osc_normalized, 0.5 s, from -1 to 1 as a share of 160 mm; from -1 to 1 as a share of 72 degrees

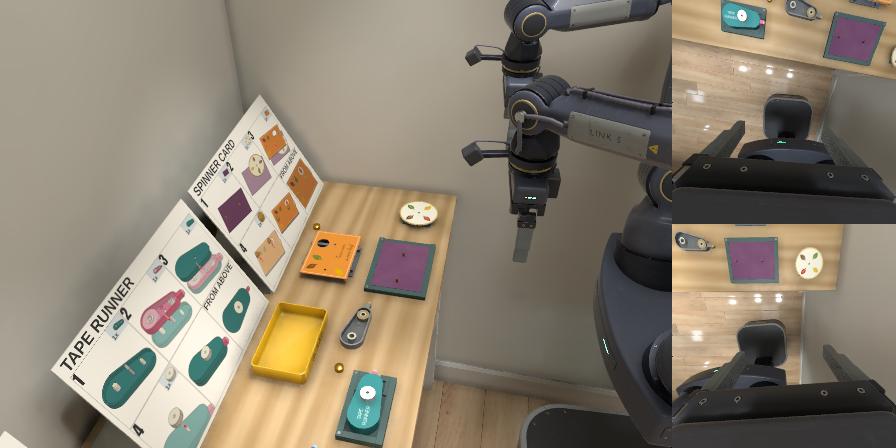R 372 -246 330, 0 0 -100, 0 -100 0, 110. L 371 67 324, 0 0 -100, 0 -100 0, 110. Base. Camera 496 839 955, 17 -76 -63, -98 -18 -5

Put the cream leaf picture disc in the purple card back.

[-0.017, -0.005, 0.006, 0.000, 0.000, 0.000, -1.00, -0.017, -0.005, 0.009, 0.000, 0.000, 0.000, -1.00, 0.135, 0.055, -0.007]
